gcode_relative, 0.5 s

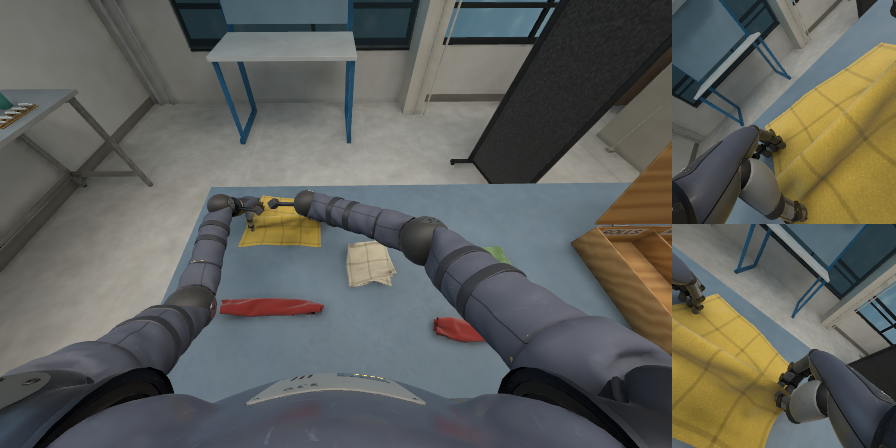R 621 87 66, 0 0 -100, 100 -4 0, 0, tips 17 44 122, 22 58 125, 4 58 125, -13 53 122, -28 55 109. L 656 310 14, 1 0 -100, -99 15 -1, 84, tips 15 3 124, 21 -94 126, 4 -97 125, -13 -94 122, -27 -93 108. Base. Head 0 54. Camera 122 0 715, 58 0 -81, 0 -100 0

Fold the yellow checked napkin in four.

T2 G91 G1 X-3.6 Y-0.2 Z0.4 A0.0 B0.0 C0.0 S96.0
T2 M100 (thumb) 0.8 11.9 -2.4
T2 M100 (index) 0.1 -10.0 -1.1
T2 M100 (middle) 0.6 -10.5 -0.5
T2 M100 (ring) -0.1 -9.8 -0.1
T2 M100 (little) -0.5 -8.0 -4.0
